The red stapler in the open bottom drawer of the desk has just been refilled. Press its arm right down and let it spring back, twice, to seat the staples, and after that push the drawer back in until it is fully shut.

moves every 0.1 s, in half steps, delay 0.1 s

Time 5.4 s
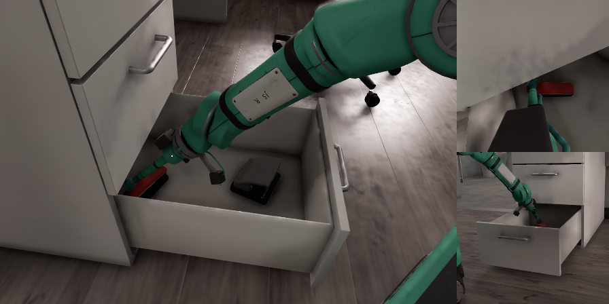C543 R448637368431572509532518593040e554516315

R500490500
R500512500
R500530500
R499536502
R499536502
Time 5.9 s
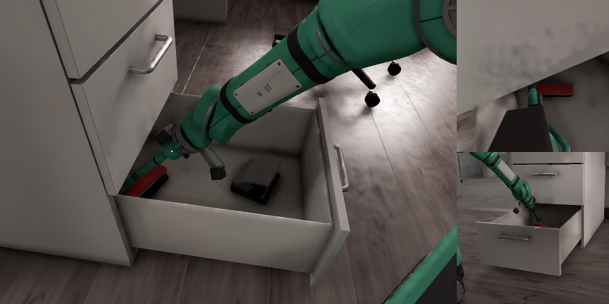C543 R448637368431572509531518593040e554516315

R499534502
R500532500
R500526500
R501516498
hold
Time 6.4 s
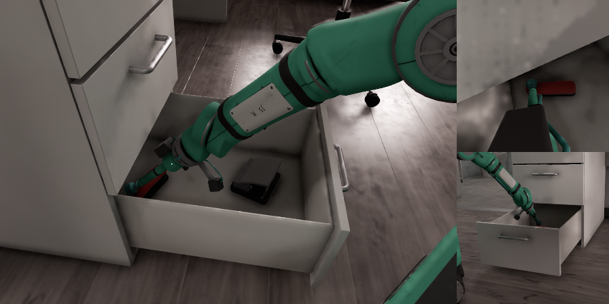C543 R447644368431572509531518593040e553524316

hold
R506496499
R506482499
R506458499
R508440499
